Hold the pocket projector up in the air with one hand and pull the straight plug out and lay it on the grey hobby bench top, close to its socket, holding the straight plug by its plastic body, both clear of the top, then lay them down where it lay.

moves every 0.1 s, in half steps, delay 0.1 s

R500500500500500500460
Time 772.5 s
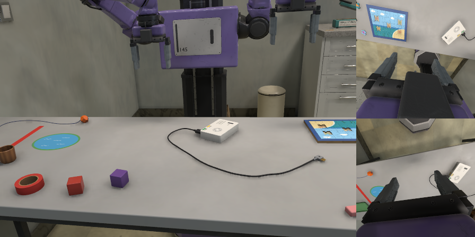C522 R476549489500600500598500482094e419485550 L578533461500600500402500518094e580460543

R506500495500510498460 L492508501498502500500
R513500488502524496460 L478520500494504503500
R524502477501542494473 L458536501491508505500
R532504466503560492500 L439550499487512508500
R540508459505574489500 L428562500483516508500
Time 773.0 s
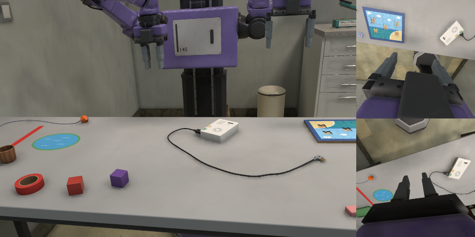C522 R479549486502600501595498468034e420485548 L574536461498600497402499520094e580460543

R543510455505582487500 L422570501481518508500
R545512453505584487500 L422572501479518508500
R547512452503586488500 L420572503479518510500
R547514452503586488500 L420572503479518510500
R547516452503586488500 L420574503477518511500
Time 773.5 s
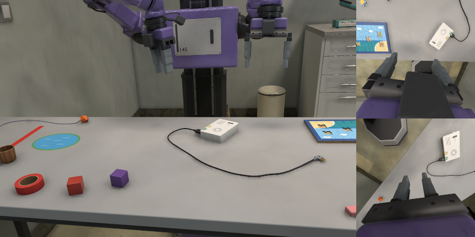C522 R487551477510599500563494422034e426488541 L558550461492598484405497532094e577460544

R547518450503584488500 L422574503477520511500
R545522451505584487500 L424576503475520513500
R545522451505584487500 L426576502475522513500
R545524451502586486500e533514474 L428576502473522513500
R545526449502586486500 L434572499473524513500
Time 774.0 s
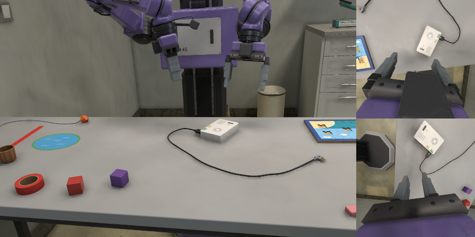C522 R496555468517598496509494401034e433492535 L543565461482594471411496545094e575461540

R545528449503586488500 L439568497473524513500
R541530451503582488500 L449560494473522513500
R539530455503574490500 L459552491477520513500
R532526462501564490500 L469540489479516510500
R525520471501550492500 L479530490483514508500
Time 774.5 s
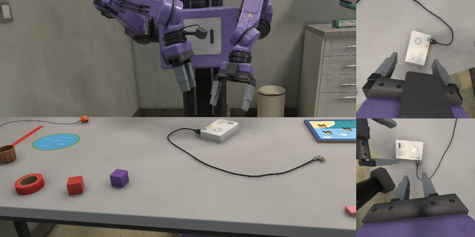C522 R505561458520597488454498411034e440495530 L532578460469586459419499559094e577466530

R516514480499536494500 L487520493
R511508489500522496500 L492512497492506505500
L496506498
hold
hold
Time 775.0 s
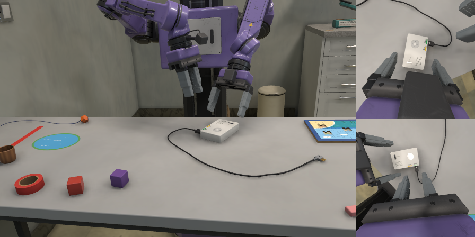C522 R507563455520597484437500422034e444497528 L530581458464582455422500563094e581470525

hold
R500500500 L495514494
L493530489
L488544485500502498500
L486552485
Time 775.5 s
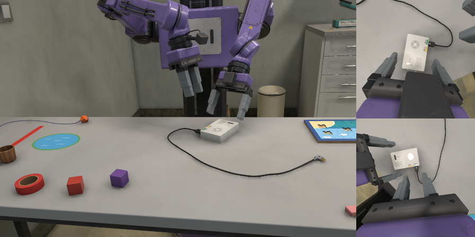C522 R507563455520596483437500422034e444497528 L529583458464582455422500563094e581472523

L488548487
L491540491
L493526493
L496516496
hold
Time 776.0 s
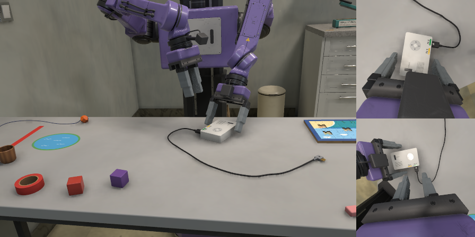C522 R507563455520596483437500422034e444497528 L527592455464582456423501564094e578478517

hold
L500500500
L500500500500500500462
hold
hold
hold
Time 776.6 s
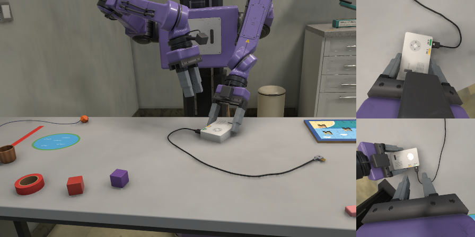C522 R507563455520596483437500422034e444497528 L527592455464582456423501564070e577478516

hold
L500502500500500500500
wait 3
L500482500
L500460500
L500428500
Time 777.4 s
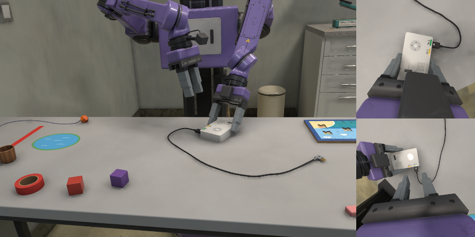C522 R507564455520596484437500422034e444497528 L527592455464582456423500564070e577478517

L500410502
L500406502
L500418500
L500442500
L500464498
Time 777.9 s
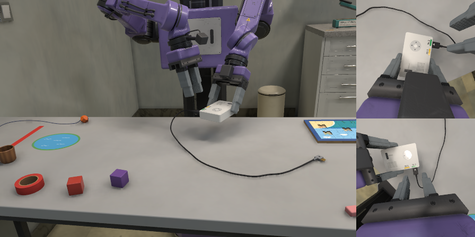C522 R507563455520596484437500422034e444497528 L527576455464582456423500564070e579470526

hold
hold
hold
hold
R504518498
R508538495498502500500 L500498502
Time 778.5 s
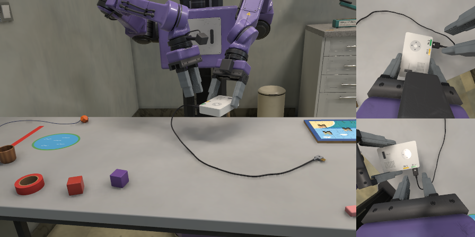C522 R507563455520596484437500422034e444497528 L527573455464582456423500564070e579468528

R509548495
R509546495
R508534495
R504522498
hold
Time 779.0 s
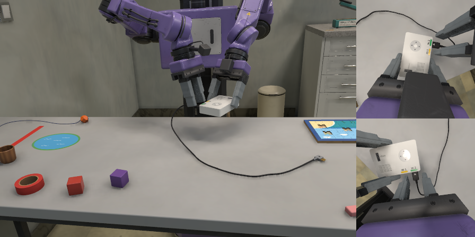C522 R509571454520596483436500423034e445501526 L527573455464582456423500564070e579468529

hold
hold
R500500500500500500466
hold
hold
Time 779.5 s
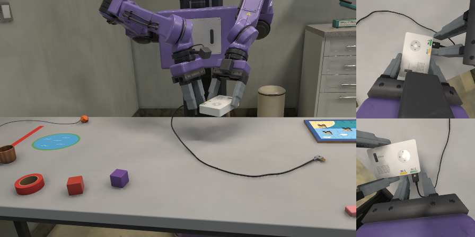C522 R509572453520596483436499423034e445501526 L527573455464582456423500564070e579468529

R500500500
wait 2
R498500502
R495500507 L500498502498498500500
R489500509500500502500 L500498502498496500500
R485500514 L500496502498492500500
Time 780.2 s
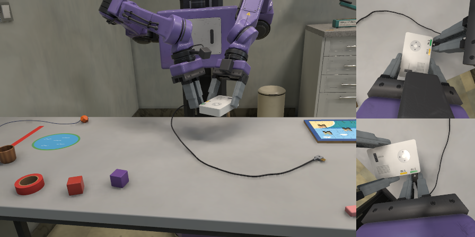C522 R509573454520596482436499423015e445501526 L527573455464582456423500564070e579468529

R480500516502500502500 L502496502498490498500
R476500519 L504496502498488498500
R472500521504500504500 L504496500498488498500
R474498521 L500498502498492498500
R478498519
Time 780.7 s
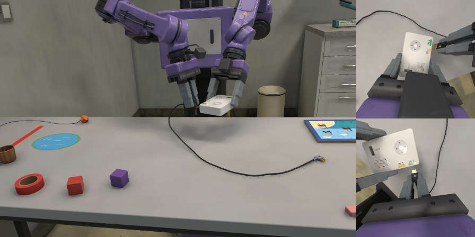C522 R505573457519597483436500423015e441500527 L527572456467582453420501560070e576466531

R483500514
R489500509
L500498500
hold
hold
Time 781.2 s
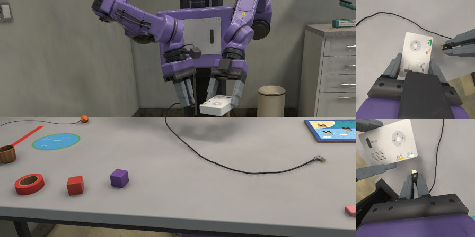C522 R503573459519597484436500423015e438499529 L527573456468582453419502559070e574466531

hold
R502514500 L500512500500502500500
R502530498 L500526498500504502500
R504552498 L500546498500506502500
R504566496498500498500e507526487 L500560496502506502500
R504574498 L500568498502508502500
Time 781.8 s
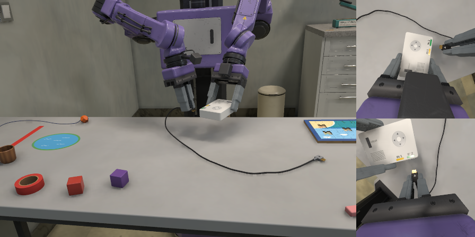C522 R503576459519597484436500423015e439501528 L527576456467582454420502560070e575468528

R502576498 L500568498
R502568500 L500560500500504502500
R502556500 L500550500
R500540500 L500536502
R500528502 L500524502
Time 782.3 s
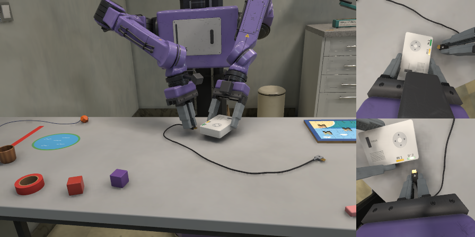C522 R503591458520597483436500423015e440507525 L527590455464582456422500563070e577476519

R500516500 L500514502
R500510502
hold
L500500500
hold
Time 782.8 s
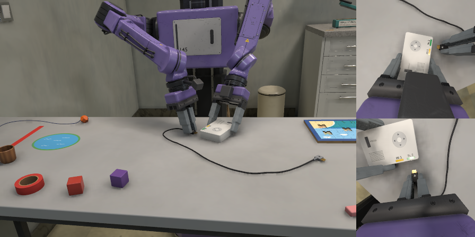C522 R503594458520597483436499423015e440509525 L527592455464582456422500563070e577478517

hold
R500500500500500500525 L500500500500502500524
hold
hold
hold
R500498500
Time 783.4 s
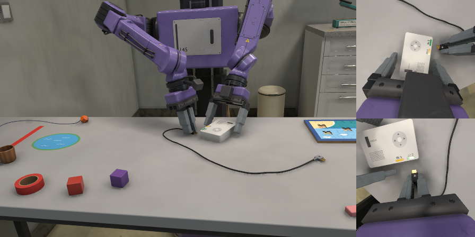C522 R503594458520597483436499423015e440509525 L527592455464582456423500564094e577478517

hold
hold
L500498500
R500496500 L500496502
R498492500 L500492502
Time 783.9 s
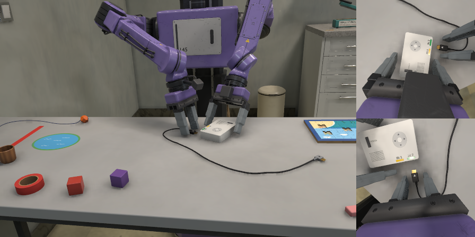C522 R503594458520597483436499423040e440509525 L527592455464582456423500564094e577479517

R496476502 L505478506
R494454503 L509456511
R486426504 L519430522
R474398501 L528408535
R464388502 L535400542
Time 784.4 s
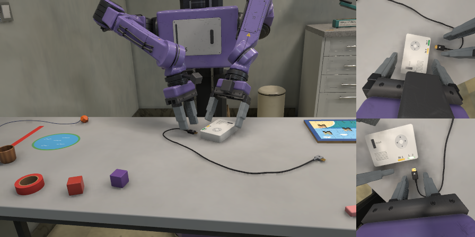C522 R502588458520597483436499423040e439506526 L528587457464582456423500564094e579474521

R460390500 L538408548
R462408500 L535424544
R468432498 L530446537
R476456499 L521466526
R486476498 L512482515
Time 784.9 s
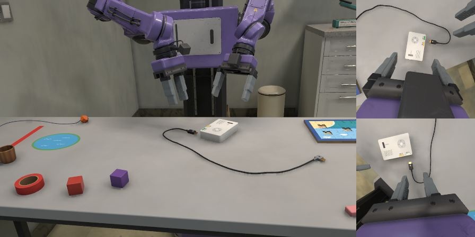C522 R495569458520597483436499423040e433497532 L535570465463582456423500564094e587463536

hold
hold
hold
hold
hold
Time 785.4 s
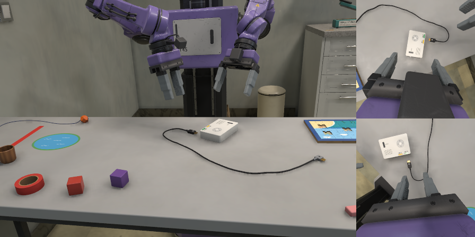C522 R493566458520597483437499423040e432496533 L536567467464582456423500564094e589462540

hold
hold
hold
hold
hold
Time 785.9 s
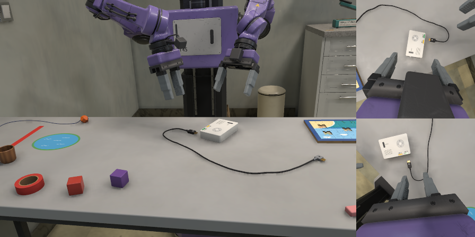C522 R493566458520597483436499423040e432496533 L536567467464582456423500564094e589462540

hold
hold
hold
hold
hold
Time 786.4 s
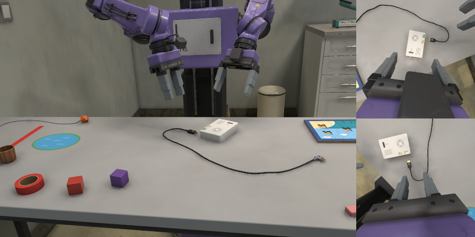C522 R494566458520597483436499423040e432496533 L536567467464582456423500564094e589462540

done
